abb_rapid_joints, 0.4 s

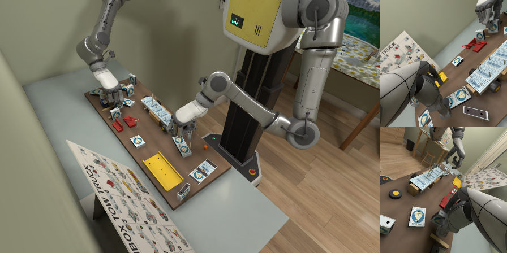R joints 64 58 -82 90 123 -46 -71, 610 -224 915, 0 5 -100, -6 100 5, 0, tips 18 38 122, 19 62 123, 7 47 69, -11 45 61. L joints 17 27 -46 127 4 -89 47, 514 106 945, 3 0 -100, -98 20 -3, 22, tips 15 -24 122, 17 -78 123, 7 -47 80, -10 -43 71. Torso joints 845. Base. Camera 879 525 1535, -49 -51 -70, -77 64 7
T_ROB_R: MoveAbsJ [64.0,57.9,-82.4,89.9,122.6,-46.0,-70.5], vmax, fine, tool0;
T_ROB_R: g_MoveTo 0.3;
T_ROB_R: Set_thumb [17.7,38.2,121.8];
T_ROB_R: Set_index [19.2,62.2,122.9];
T_ROB_R: Set_middle [7.0,47.3,68.9];
T_ROB_R: Set_ring [-10.6,44.7,61.3];
T_ROB_L: MoveAbsJ [17.2,26.9,-46.2,127.1,3.9,-89.3,47.2], vmax, fine, tool0;
T_ROB_L: g_MoveTo 22.1;
T_ROB_L: Set_thumb [15.3,-23.9,121.9];
T_ROB_L: Set_index [17.2,-77.6,123.4];
T_ROB_L: Set_middle [6.7,-46.8,80.0];
T_ROB_L: Set_ring [-10.5,-43.2,71.3];
Set_torso [845.3];
Set_base [0.0,0.0,0.0];

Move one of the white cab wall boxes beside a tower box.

T_ROB_R: MoveAbsJ [63.9,57.1,-82.9,88.4,123.1,-46.2,-71.8], vmax, fine, tool0;
T_ROB_R: g_MoveTo 0.0;
T_ROB_R: Set_thumb [18.7,49.1,117.9];
T_ROB_R: Set_index [20.9,52.5,118.1];
T_ROB_R: Set_middle [7.0,48.0,67.8];
T_ROB_R: Set_ring [-10.6,46.7,60.3];
T_ROB_L: Set_thumb [15.5,-23.5,121.9];
T_ROB_L: Set_index [17.1,-77.2,123.4];
T_ROB_L: Set_middle [6.7,-46.7,79.5];
T_ROB_L: Set_ring [-10.5,-43.3,70.8];
